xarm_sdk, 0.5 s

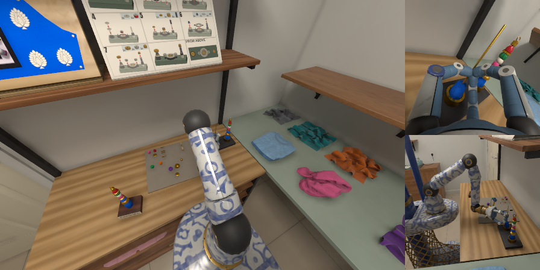R 546 -241 893, 72 -69 4, -69 -72 2, 0, tips 0 -8 132, 5 4 133, -7 5 132. Base. Camera 14 115 1501, 65 -32 -69, -44 -90 0
arm.set_servo_cartesian([545.5, -241.0, 893.4, 24.2, -87.2, 112.1])
arm.set_gripper_position(0)
arm.move_thumb(0.0, -8.3, 132.5)
arm.move_index(5.0, 4.3, 132.8)
arm.move_middle(-6.7, 4.8, 132.4)
base.move(0.0, 0.0, 0.0)

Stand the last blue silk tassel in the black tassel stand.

arm.set_servo_cartesian([545.3, -240.8, 893.2, 25.2, -87.2, 111.2])
arm.set_gripper_position(83)
arm.move_thumb(0.0, -15.7, 133.0)
arm.move_index(14.2, 8.2, 133.3)
arm.move_middle(-13.7, 7.7, 133.0)
base.move(0.1, -0.1, 0.0)
